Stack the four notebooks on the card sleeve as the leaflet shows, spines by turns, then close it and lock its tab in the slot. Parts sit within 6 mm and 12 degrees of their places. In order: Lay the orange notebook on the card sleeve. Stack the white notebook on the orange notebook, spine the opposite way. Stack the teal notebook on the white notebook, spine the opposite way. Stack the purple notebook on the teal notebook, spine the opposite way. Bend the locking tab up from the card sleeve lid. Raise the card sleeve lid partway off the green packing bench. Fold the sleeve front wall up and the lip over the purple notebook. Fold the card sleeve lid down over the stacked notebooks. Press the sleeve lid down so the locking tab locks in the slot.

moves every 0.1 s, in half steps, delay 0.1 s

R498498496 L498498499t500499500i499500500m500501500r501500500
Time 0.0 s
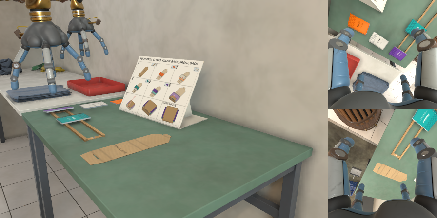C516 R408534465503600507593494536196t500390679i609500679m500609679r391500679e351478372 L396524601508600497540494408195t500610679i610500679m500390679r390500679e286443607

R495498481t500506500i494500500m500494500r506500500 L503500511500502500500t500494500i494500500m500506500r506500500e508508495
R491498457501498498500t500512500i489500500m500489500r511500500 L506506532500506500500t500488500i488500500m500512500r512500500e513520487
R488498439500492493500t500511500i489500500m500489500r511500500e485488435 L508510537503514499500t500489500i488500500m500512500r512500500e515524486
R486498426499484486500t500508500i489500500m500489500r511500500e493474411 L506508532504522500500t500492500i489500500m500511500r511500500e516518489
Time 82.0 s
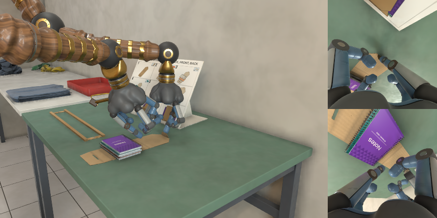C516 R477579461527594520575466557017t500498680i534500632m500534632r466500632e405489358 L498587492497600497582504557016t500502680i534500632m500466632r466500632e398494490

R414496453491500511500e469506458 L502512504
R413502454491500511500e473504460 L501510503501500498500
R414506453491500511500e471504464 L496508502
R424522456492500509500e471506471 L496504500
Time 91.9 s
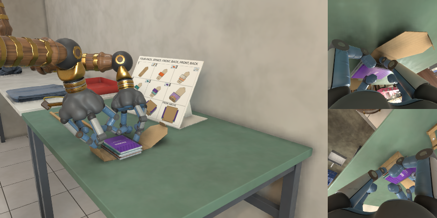C516 R443580441516598514578479559009t500506675i534500632m500534632r466500632e390492339 L471589475517592465585504553014t500500679i534500632m500466632r466500632e355513499

R484506472531508491500t500498501
R484512472533508496500t500494503
R488516474534508502500t500493504
R491518476536506503500
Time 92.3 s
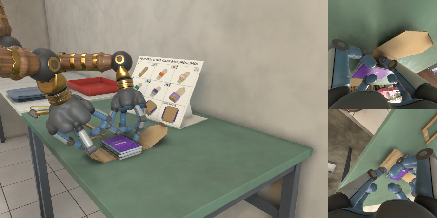C516 R440582436522591535580463547012t500503677i534500632m500534632r466500632e375492326 L471589475518592465585504553016t500501679i534500632m500466632r466500632e355513499

R493516477533504504500
R495510485520502502500 Lt500503502
hold
R497500501502500501500 Lt500504502
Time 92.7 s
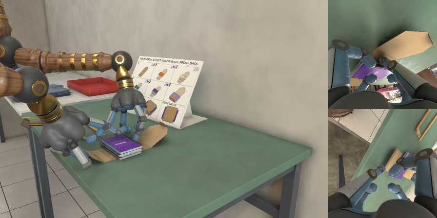C516 R438585432522583551582456537015t500500679i534500632m500534632r466500632e369488317 L471589475517592465585504553015t500500679i534500632m500466632r466500632e355513499

Lt500501500
hold
Lt500505502
Lt500504502
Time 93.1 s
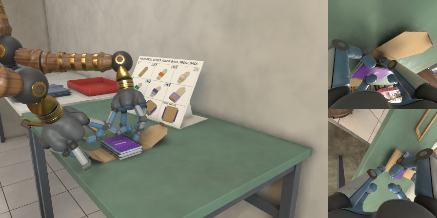C516 R438585432521583551582456537015t500500679i534500632m500534632r466500632e369488316 L471589475518592465585504553014t500500679i534500632m500466632r466500632e355513499

hold
R498498503
hold
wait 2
R504516500505502503500
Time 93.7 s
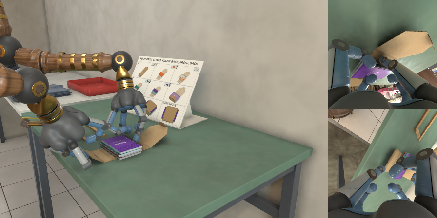C516 R438585432521583551582456537015t500500679i534500632m500534632r466500632e369488316 L471589475518592465585504553015t500500679i534500632m500466632r466500632e355513499

R509528501511502505500
R513520506
R514506511502500501500 Lt500503501
R515498514
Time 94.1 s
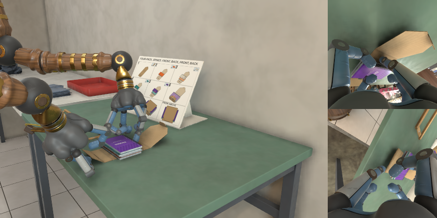C516 R440589433520581555583456534015t500500679i534500632m500534632r466500632e371488317 L471589475518592465585504553015t500500679i534500632m500466632r466500632e355513499

R514494511
R513490510 Lt500502501
R511486509
R510486511 Lt500501501
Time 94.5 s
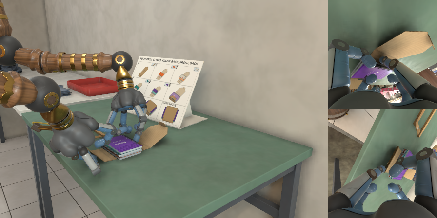C516 R444588435520581555583457534015t500500679i534500632m500534632r466500632e374488319 L471589475518592465585504553015t500501679i534500632m500466632r466500632e355513499

R512488512
R513488513
R514488511
R513490510
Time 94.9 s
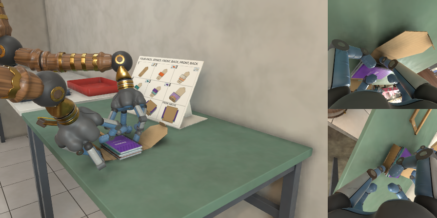C516 R446585437520581555583457534015t500500679i534500632m500534632r466500632e377488321 L471589475518592465585504553015t500500679i534500632m500466632r466500632e355513499

R513490510
R508492507t500501499
hold
Rt500502499
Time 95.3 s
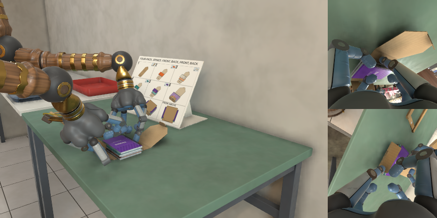C516 R450583439520581555583457534016t500499679i534500632m500534632r466500632e379488322 L471589475518592465585504553015t500500679i534500632m500466632r466500632e355513499

hold
R501498503
R506496506t500502499
R511494509
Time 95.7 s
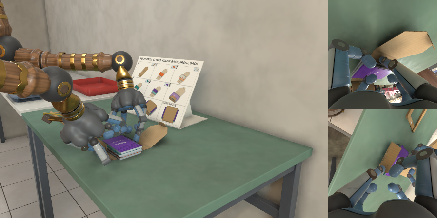C516 R450583439520581555583457534015t500500679i534500632m500534632r465500632e379488322 L471589475518592465585504553015t500500679i534500632m500466632r466500632e355513499

R514494511
R514494511
R513498513e517498510
R514500511e517498510
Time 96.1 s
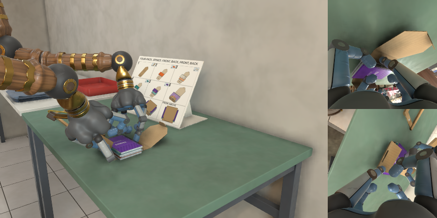C516 R453582441520581555583457534014t500501678i534500632m500534632r466500632e381488324 L471589475518592465585504553015t500500679i534500632m500466632r466500632e355513499

R513502510t500499500e514500511
R508504510
R504502505
R502500501
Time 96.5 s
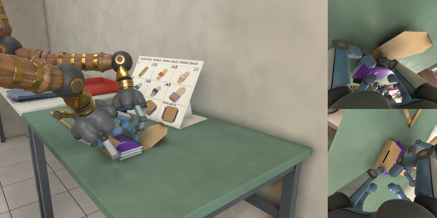C516 R456582443520581555583457534012t500503677i534500632m500534632r466500632e384488326 L471589475518592465585504553015t500500679i534500632m500466632r466500632e355513499

hold
Rt500498502
Rt500497502
Rt500496503
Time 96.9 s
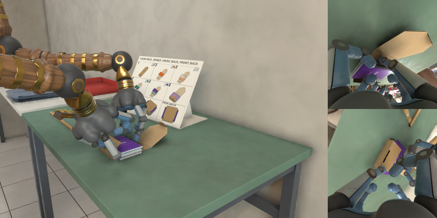C516 R456582443520581555583456534012t500503677i534500632m500534632r466500632e384488326 L471589475518592465585504553015t500500679i534500632m500466632r466500632e355513499

Rt500495503
R497504501
R499506502500498500500t500494502
R500506500500496500500t500497501
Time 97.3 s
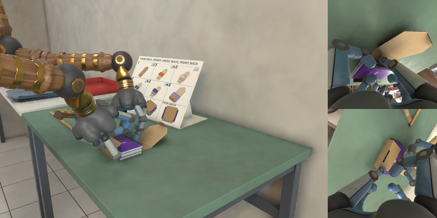C516 R456582443520581555583456534012t500503678i534500632m500534632r466500632e384488326 L471589475518592465585504553015t500500679i534500632m500466632r466500632e355513499

R500506500t500494503
R501508498t500493503
R499508497t500492504 Lt500502502
hold
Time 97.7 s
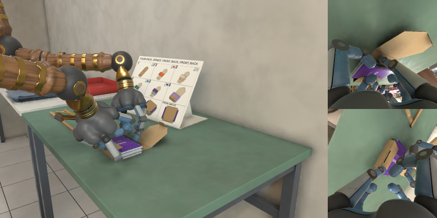C516 R456583443519581556583456535013t500502677i534500632m500534632r466500632e386487326 L471589475518592465585504553015t500500679i534500632m500466632r466500632e355513499

R500506496t500494503
Rt500494504 Lt500501500
Rt500492505 Lt500499500
R499504497 Lt500501500
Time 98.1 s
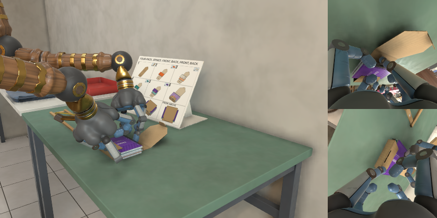C516 R456584443519581556583456535012t500503676i534500632m500534632r466500632e386487326 L471589475518592465585504553014t500500679i534500632m500466632r466500632e355513499

Rt500490505 Lt500503502
Rt500489506 L493494503
L493482508500498500500
Rt500488506 L496474521500498500500t500501500
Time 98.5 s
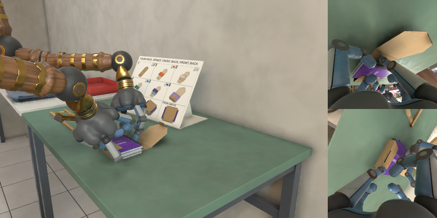C516 R456584443519581556583456535012t500503677i534500632m500534632r466500632e386487326 L470589475517592465585504552016t500501680i534500632m500466632r466500632e354513499

Rt500489505 L500474539501498503500t500499499
L504478551t500498499
Rt500488506 L507484558503500502500t500498499
Rt500487506 L516494563503498507500
